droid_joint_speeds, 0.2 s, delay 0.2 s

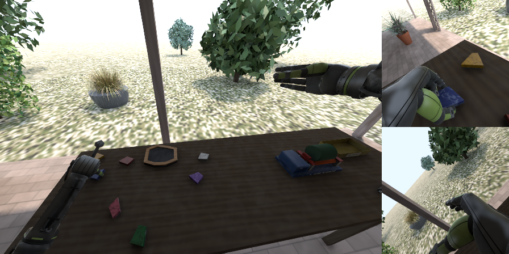R joints 65 49 -18 112 -114 67 -77, 533 -199 480, 40 90 -15, 91 -42 -8, 96, tips 15 -12 123, 21 106 124, 4 106 125, -13 107 122, -28 104 102. L joints 3 41 8 108 3 -96 96, 425 519 17, 34 2 -94, 4 -100 0, 24, tips 15 -19 124, 15 -72 125, 7 -44 71, -10 -40 62, -21 -39 56. Torso joints 400. Base. Camera 108 11 567, 81 10 -58, 12 -99 0

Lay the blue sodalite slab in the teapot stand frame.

[0.00, 0.00, 0.00, 0.00, 0.00, 0.00, 0.00, 0.00, 0.000, 0.000, 0.000, 0.000, 0.000, 0.000, 0.000, 0.000, 0.000, 0.000, 0.000, 0.000, 0.000, 0.000, 0.000, 0.05, 0.02, 0.01, 0.04, 0.02, -0.09, -0.03, 0.91, 0.000, 0.000, 0.000, 0.000, 0.000, 0.000, 0.000, 0.000, -0.007, 0.000, -0.002, -0.006, -0.003, 0.002, -0.006, 0.000, 0.000, 0.000, 0.00]
